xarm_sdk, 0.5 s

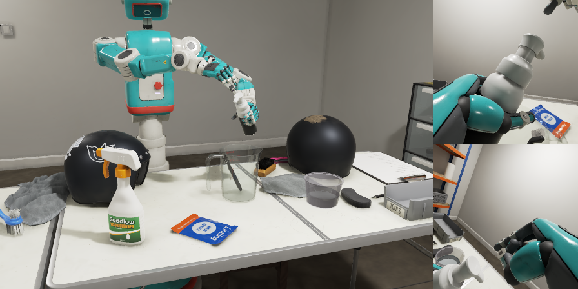R 485 183 334, 19 66 -72, 83 28 48, 0, tips 14 29 53, 11 31 82, 4 29 49, -7 27 43, -15 26 40. L 461 215 226, 53 -72 -45, -85 -49 -21, 22, tips 19 -7 83, 16 -48 83, 3 -30 74, -7 -28 72, -17 -31 69. Camera 1495 -176 468, -92 28 -28, 29 96 0
right.set_servo_cartesian([485.1, 182.9, 334.3, 146.6, -30.1, 126.7])
right.set_gripper_position(0)
right.move_thumb(14.0, 29.2, 53.3)
right.move_index(11.4, 31.5, 82.2)
right.move_middle(4.1, 28.9, 49.2)
right.move_ring(-6.5, 26.7, 43.3)
right.move_little(-14.5, 25.5, 39.5)
left.set_servo_cartesian([461.0, 214.7, 225.6, -154.3, -60.4, -82.7])
left.set_gripper_position(292)
left.move_thumb(19.0, -7.2, 82.9)
left.move_index(15.9, -47.7, 83.3)
left.move_middle(3.3, -30.1, 74.1)
left.move_ring(-7.1, -27.9, 72.4)
left.move_little(-17.4, -30.8, 69.0)

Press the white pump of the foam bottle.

right.set_servo_cartesian([485.2, 182.7, 334.5, 146.6, -30.1, 126.7])
right.move_thumb(14.7, 29.4, 52.8)
right.move_index(11.2, 31.3, 82.4)
right.move_middle(4.1, 28.7, 49.4)
right.move_ring(-6.4, 26.0, 43.5)
right.move_little(-15.1, 25.6, 39.6)
left.set_servo_cartesian([459.8, 212.9, 225.1, -154.4, -60.3, -82.7])
left.set_gripper_position(89)
left.move_thumb(12.1, -25.5, 82.1)
left.move_index(16.2, -44.6, 83.1)
left.move_middle(3.3, -20.0, 62.1)
left.move_ring(-5.5, -17.3, 61.0)
left.move_little(-11.7, -20.2, 61.3)
